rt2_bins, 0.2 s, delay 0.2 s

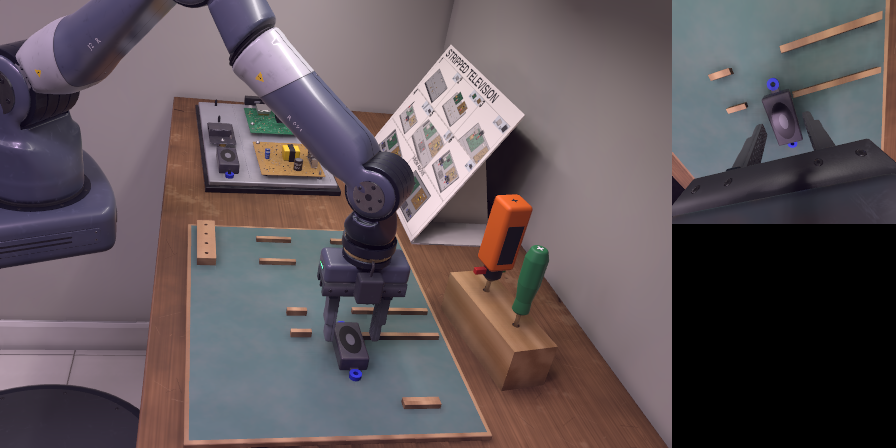R 376 -453 48, 1 0 -100, 93 -36 0, 54. Base. Camera -112 -1053 635, 51 71 -48, 85 -51 14

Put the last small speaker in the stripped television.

0 129 128 120 128 128 128 130 128 128 128
